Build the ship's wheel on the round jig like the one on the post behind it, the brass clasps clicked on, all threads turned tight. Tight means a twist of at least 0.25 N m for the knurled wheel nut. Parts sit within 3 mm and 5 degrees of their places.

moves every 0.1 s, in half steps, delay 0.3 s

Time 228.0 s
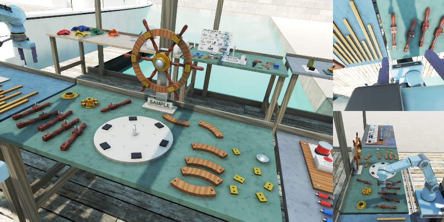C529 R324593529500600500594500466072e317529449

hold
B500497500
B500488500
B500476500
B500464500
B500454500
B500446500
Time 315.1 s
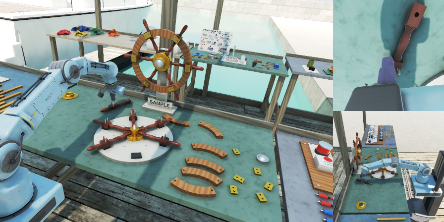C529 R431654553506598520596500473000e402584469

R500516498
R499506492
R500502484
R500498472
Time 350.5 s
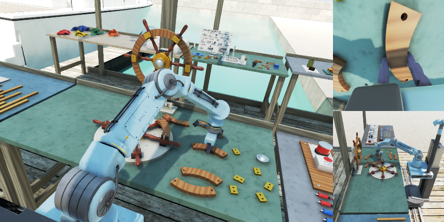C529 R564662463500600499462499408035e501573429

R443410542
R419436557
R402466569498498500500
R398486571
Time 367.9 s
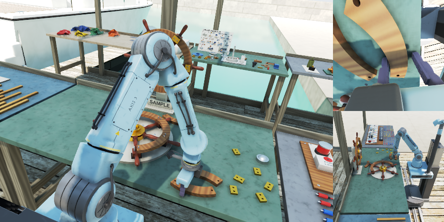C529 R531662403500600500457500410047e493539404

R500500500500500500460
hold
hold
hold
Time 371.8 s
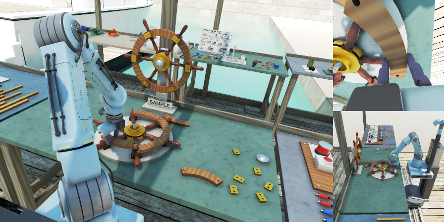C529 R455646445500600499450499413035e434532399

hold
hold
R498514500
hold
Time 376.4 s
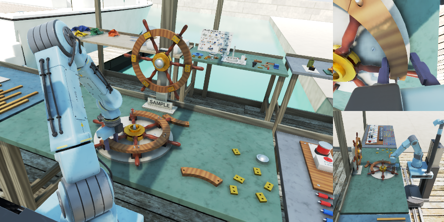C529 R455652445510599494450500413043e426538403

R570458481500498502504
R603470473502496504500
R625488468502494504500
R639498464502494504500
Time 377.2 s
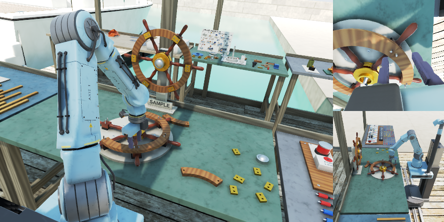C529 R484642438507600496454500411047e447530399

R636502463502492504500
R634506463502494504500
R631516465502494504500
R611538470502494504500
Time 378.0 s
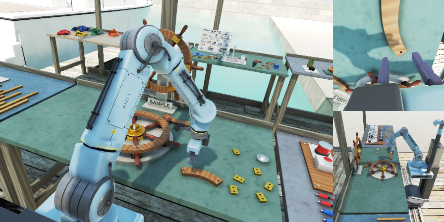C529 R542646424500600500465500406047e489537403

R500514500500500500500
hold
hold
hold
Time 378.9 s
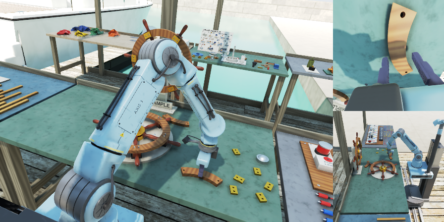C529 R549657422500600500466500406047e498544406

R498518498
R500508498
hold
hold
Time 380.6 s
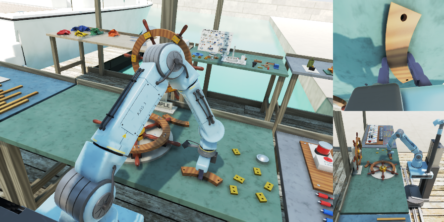C529 R549661422500600500466500406035e501546407

R398438539500450500500
R383470549498444500500
R379490550498440500500
R377500550500436500500
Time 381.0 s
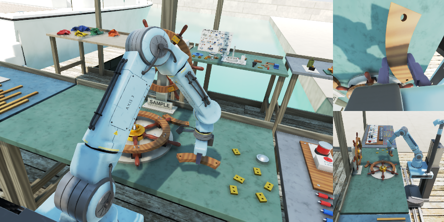C529 R540643425500600500484500401035e488534399

R379500548500436502500
R377500548500434502500
R379500550500432500500
R379500548500434500500
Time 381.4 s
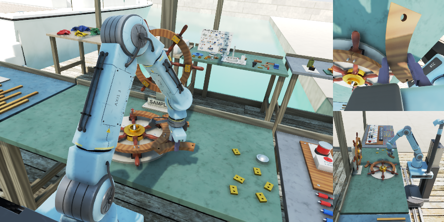C529 R514639435501600500529499404035e475528396

R379500550500434500500
R379500550500434500500
R379500550500436502500
R377500548500438502500
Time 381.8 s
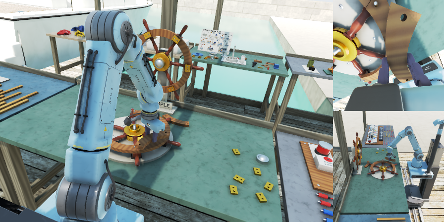C529 R487639445501600500572499430035e465527396

R379500548500440500500e453518524
R377502550500444500500
R379504550500448500500
R400510541500458502500
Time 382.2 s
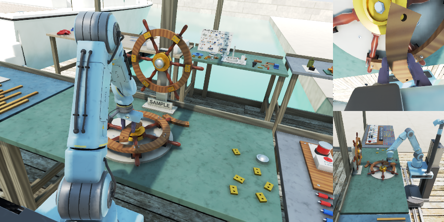C529 R461639456500600500596500472035e457529399

R427514529500472502500
R460518515502486500500
R485520506
R496514501500500500500
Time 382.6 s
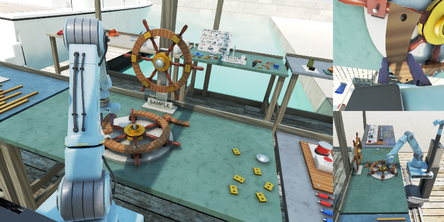C529 R435640465501600500599499511035e447534406

hold
R502502500
R502500500
hold
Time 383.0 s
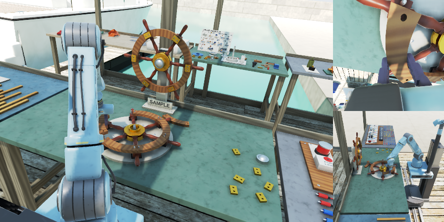C529 R430644467501600500598499517035e444537409

hold
R500500500
R498504500500500502500
R498510500
R500516500
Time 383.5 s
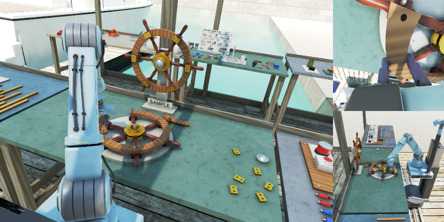C529 R430644467501600500599499517035e444537409

R500514500
R500508500
R500510500
R500514500
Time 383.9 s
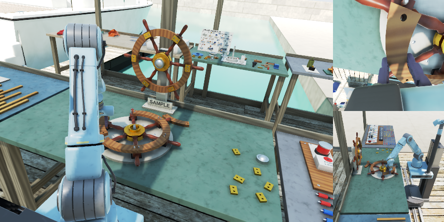C529 R430646467500600500599500517035e444538411

R500510500
hold
hold
R500508498
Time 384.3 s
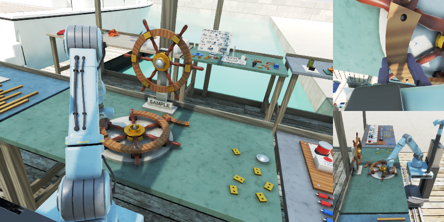C529 R430649467500600500599500517035e444539412

R499516496
R500514498
R500508500498500500510
R500504500498500500508
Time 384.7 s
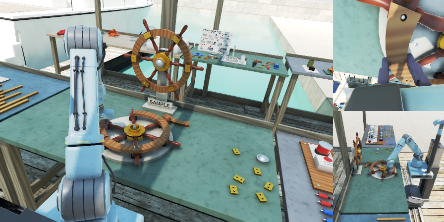C529 R430650467500600500599500517035e444540412

hold
hold
hold
hold
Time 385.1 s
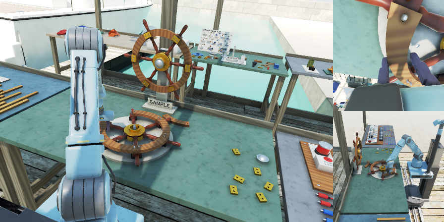C529 R429652467499600499598501517043e444541414

R498496500
R496490501
R496480499
R504472501
R530462512504494499500
R560456527506488501500
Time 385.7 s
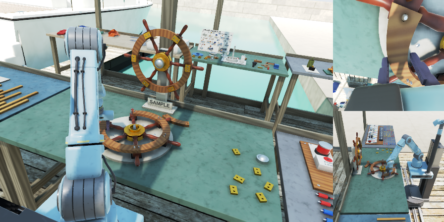C529 R429651467499600499599501517043e444541413

R592470541508482503500
R613486552510474503504
R620500555513470504500
R620500555515468506500
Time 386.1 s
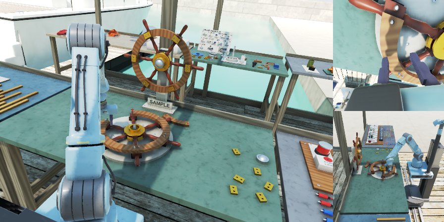C529 R435643470499600502598500522043e448537410

R622500553515466506500
R620500553515466506500
R618500554515464508500
R618500554513464510500
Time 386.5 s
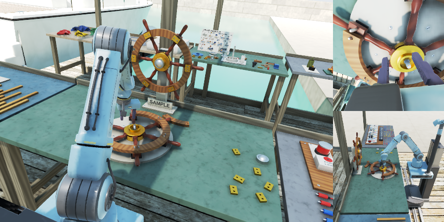C529 R460642482494599510591501542047e467540413

R620500553511466511500
R616500554511466511500
R611506550511468509500
R607514547509472509500
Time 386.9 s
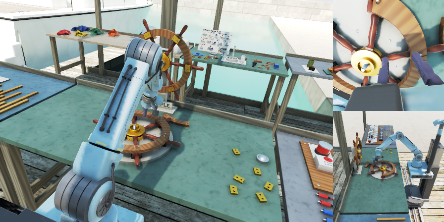C529 R487641494485597517576500565047e489548416

R590532541507478509500
R575554535507482507500
R547558522505488505500
R519550510502494502500
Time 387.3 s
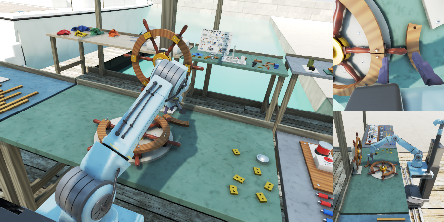C529 R511643505473594519559500581047e508566421

R502532502
R498516500
hold
hold
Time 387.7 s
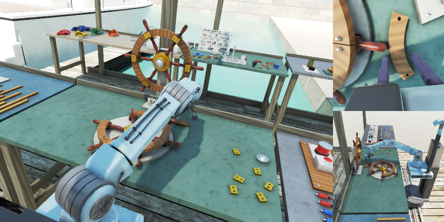C529 R522654510467593519551500586047e514584426

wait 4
R498500500
hold
hold
hold
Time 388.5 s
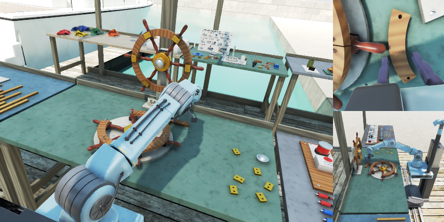C529 R522656510468593519551500586047e514585426

R498508502
R497518506
R495524509
R493524507
R495516505
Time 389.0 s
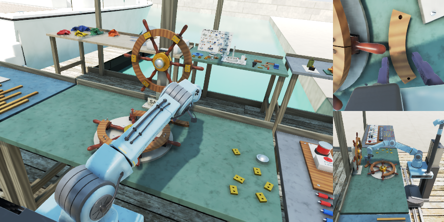C529 R522656510468593519551500586047e514585426

R496508502
hold
hold
R500500500498500500460
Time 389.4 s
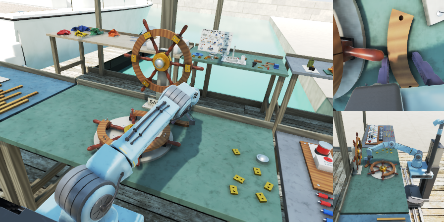C529 R520661512468593519551500586047e513589428

R500500500498500500460
R500502500500500500460
R500500500500500502464
hold
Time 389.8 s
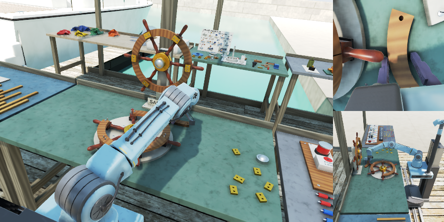C529 R520661512468593519551500586040e513589428

R500502500500500500500
hold
hold
R500488500
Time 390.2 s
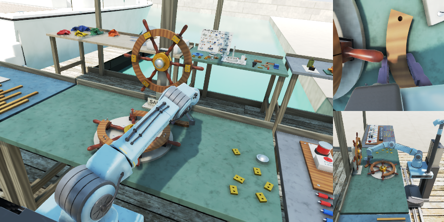C529 R520661512467593519551501586035e513589428

R500472500
R498444500
R490422501500504500500
R466416500500524500500
R439426500500548500500
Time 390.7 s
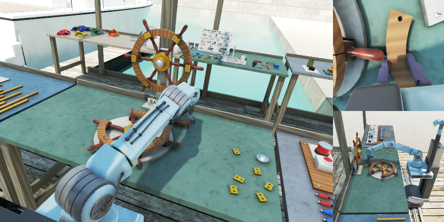C529 R520660512467593519551501586035e513588428

R417444498500562500500e427384477
R409472497500568498500e392398492
R403486500500572498500e381416497
R407492498500574498500e381436499
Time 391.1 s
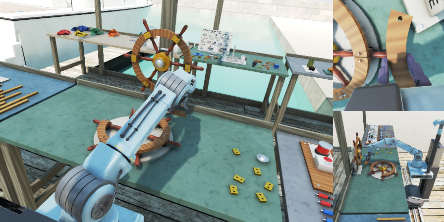C529 R513642512471593524566501575035e508571424

R415498497500572500500e381456503
R415500499500568500500
R419500498500564498500
R421500498500562498500
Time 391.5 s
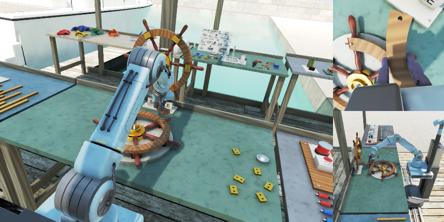C529 R493638511488593535595500532035e484553422

R421500496500562500500
R419500496500562500500
R413502495498562500500
R403504496498562500500
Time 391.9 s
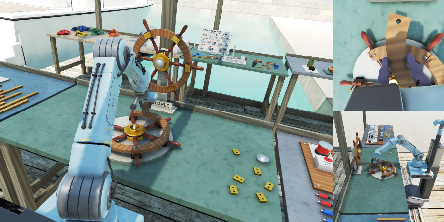C529 R475638510506593537599500483035e457549423

R409508495500556500500
R423512496500544500500
R451516496500528500500
R478520499
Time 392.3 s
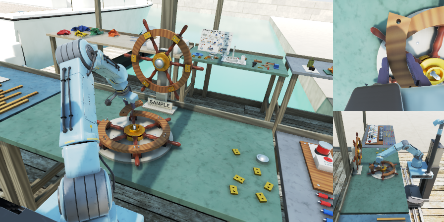C529 R456638509522593530580500440035e430554422

R494518501
R500512500
hold
hold
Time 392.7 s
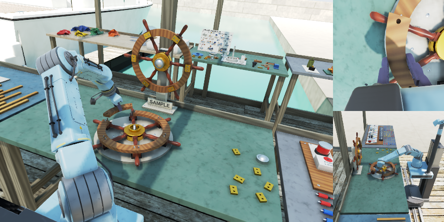C529 R444642508529593524564500424035e418561422

R502498500
R500490500498502502500
R500482500499504504500
R502488502497506506500
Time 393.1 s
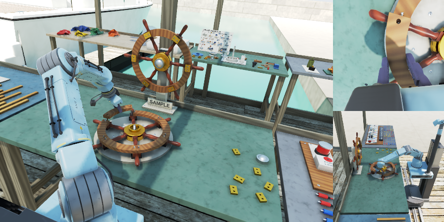C529 R444643508529593524565500424035e418562423

R504498501497506508500
R504508501497504506500
R502512500498502502500
R500512500
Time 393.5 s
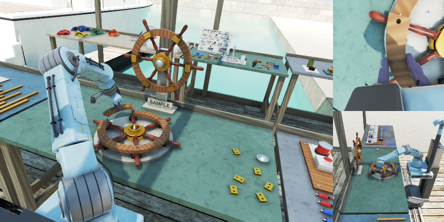C529 R445641508526594522562501421035e419561423

R500506500
hold
hold
R500502500
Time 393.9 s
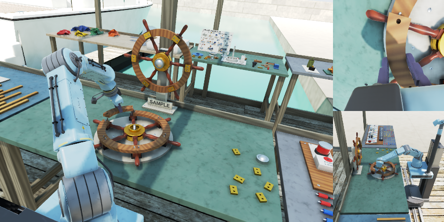C529 R445643508524595520561501421035e421562424

R500504502
R500512502
R500516500
R500512500502502500500
R502504500
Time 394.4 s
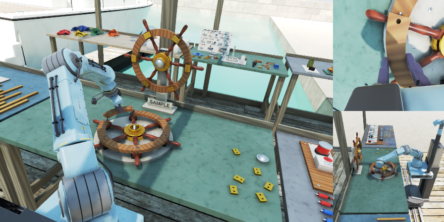C529 R445644509524595520561501421035e421562424

R500504500503500496500
R500504500505500493500
R498504498
R498502498
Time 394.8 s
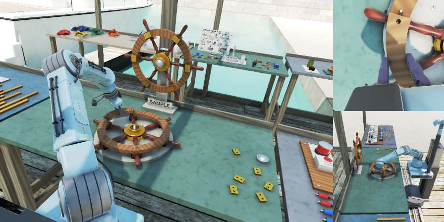C529 R446646509525594521560502420035e420563425

R498506498497500504500
R498510500495500507500
hold
R500502500498500502500
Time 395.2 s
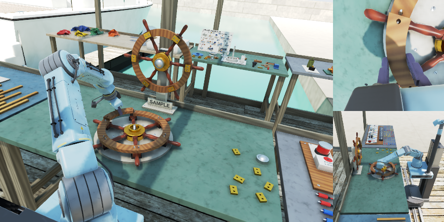C529 R445647508527593523561502420035e418564424

hold
hold
R500508500
R500516500
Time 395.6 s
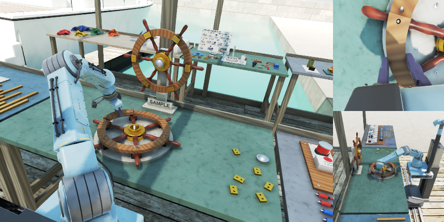C529 R445648508524595521561502420035e420564425

R500514500
R500506500500500500510
R498504500500500500508
hold
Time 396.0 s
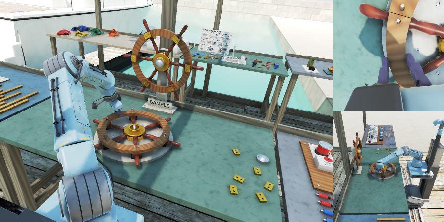C529 R445650508524595521560502420035e420565426

R500500500
hold
hold
hold
